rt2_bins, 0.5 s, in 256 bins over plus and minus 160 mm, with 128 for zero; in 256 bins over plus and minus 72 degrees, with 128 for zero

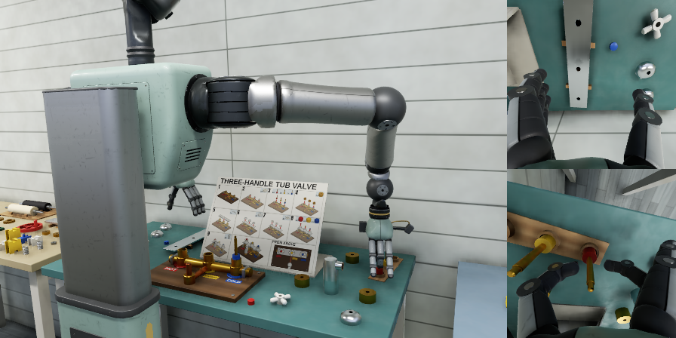R 487 -480 40, -4 -1 -100, -96 -26 4, 34, tips 0 -27 129, 23 99 132, 0 25 130, -23 101 131. L 537 267 135, 1 0 -100, 8 100 0, 126, tips 0 76 145, 23 -73 146, 0 -74 147, -23 -75 147. Base. Camera -732 -697 545, 88 45 -17, 45 -89 -4

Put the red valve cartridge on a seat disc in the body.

0 129 128 114 128 128 128 213 128 133 128 128 127 128 128 121 128 128 128 128 128 128 128 128 128 128 0 128 128 128 128 128 128 128 128 128 128 128 128 128 128 128
